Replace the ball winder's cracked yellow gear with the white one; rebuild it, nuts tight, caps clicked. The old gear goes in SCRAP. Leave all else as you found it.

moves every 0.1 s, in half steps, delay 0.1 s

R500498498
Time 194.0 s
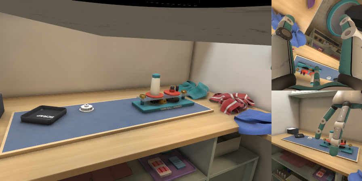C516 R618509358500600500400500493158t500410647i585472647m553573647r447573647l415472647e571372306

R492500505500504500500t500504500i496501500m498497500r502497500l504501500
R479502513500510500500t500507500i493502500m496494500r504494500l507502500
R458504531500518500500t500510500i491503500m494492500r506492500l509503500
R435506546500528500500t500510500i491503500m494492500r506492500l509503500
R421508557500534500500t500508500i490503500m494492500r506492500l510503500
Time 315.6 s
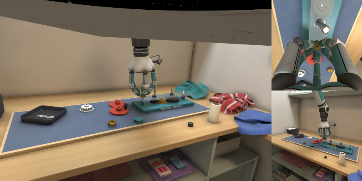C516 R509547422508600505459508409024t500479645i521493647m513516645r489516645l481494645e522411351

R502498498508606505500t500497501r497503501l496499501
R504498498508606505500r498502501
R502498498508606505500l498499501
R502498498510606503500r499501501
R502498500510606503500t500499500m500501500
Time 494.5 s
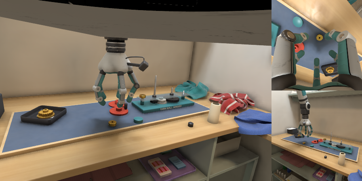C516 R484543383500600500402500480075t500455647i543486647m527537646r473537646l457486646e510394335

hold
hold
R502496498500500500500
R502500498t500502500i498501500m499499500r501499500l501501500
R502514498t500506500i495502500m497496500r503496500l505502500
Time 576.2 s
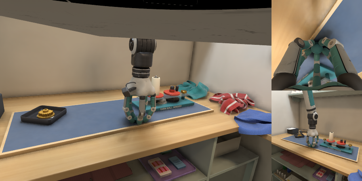C516 R505562391500600500484500599031t500477648i521493650m514519648r486520648l478493649e519408349

R509432513t500521488i473509480m483476482r518475482l529509480
R516408527m483477483l528508481
R525402545
R530408556r516477483
R530410564
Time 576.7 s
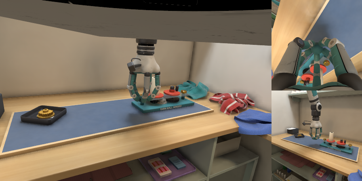C516 R509542398500600500484500599028t500479647i521493647m513518647r487518647l479494647e524397343

R532412566
R535418570
R537426574
R539446578
R539470578
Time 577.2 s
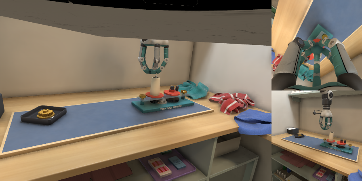C516 R518521418500600500484500599028t500479647i521493647m513518647r487518647l479494647e531392341

R532498560
R521518539
R511532517m483478483r516476483l528506482
R504534504
R502522498
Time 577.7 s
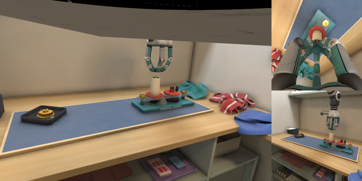C516 R523524430500600500484500599028t500479647i521493647m513518647r487518647l479494647e534400348

hold
hold
hold
R500500498
R500504498
R500512498
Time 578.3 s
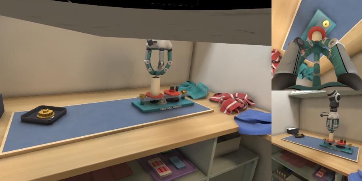C516 R523526430500600500484500599028t500479647i521493647m513518647r487518647l479494647e534402349

R502514498
R502510498
hold
hold
hold
R502510498
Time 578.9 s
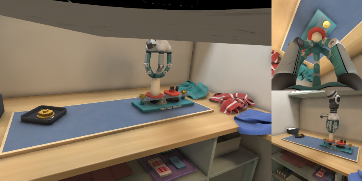C516 R523529430500600500484500599028t500479647i520493647m513518646r487518647l479494647e533404350

R502522498
R502530498
R502534498
R504530498m485479485r517479484l527508483
R502528496
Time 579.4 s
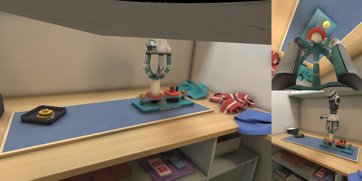C516 R523531430500600501484499599025t500479647i520495646m512516645r487515646l479494646e533405351

R502528496
hold
R502526496
R502514496
R502502496
R502496496
R502490496
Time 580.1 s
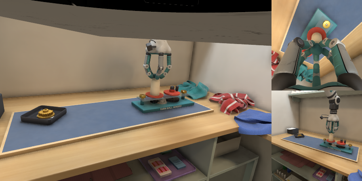C516 R523531430501600500485500599025t500479647i520495646m512516645r487516646l479495646e533405350

hold
hold
R502492498500498502500t500515492i479505489m488483489r513483489l521506488
R502494498500496502500t500505498i493502497m496494497r505494497l508502497
R502496498t500499500i500500499m500499500r501500500l499500500
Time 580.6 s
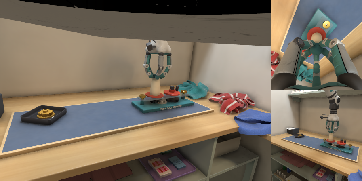C516 R523530430500600500484500599026t500479647i521495646m512517646r487516646l479495647e533404350

Ri500500499m500500499r500500499
Rt500500499i500500499m500500499r500500499l500500499
Rt500500499i500500499m500500499r500500499l500500499
Rt500498499i502499499m502502499r499502499l498500499
Rt500494500i506497500m504505500r497506500l494498500
Rt500490500i509496501m507509501r495509500l491496500
